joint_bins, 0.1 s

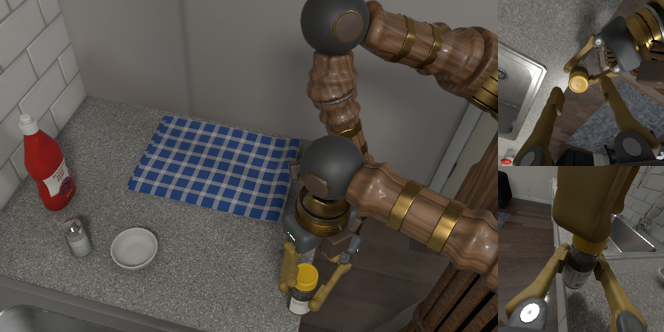R joints 121 21 10 136 149 -78 -26, 467 -152 94, 87 43 -24, 45 -90 1, 38. L joints 110 -18 78 53 -64 -87 160, 460 -154 177, 0 0 -100, -100 -3 0, 60. Torso joints 438. Camera 723 97 789, -34 -56 -76, -86 50 2

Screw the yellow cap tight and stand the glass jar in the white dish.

128 128 128 128 128 128 128 72 125 129 126 129 128 132 128 153 128
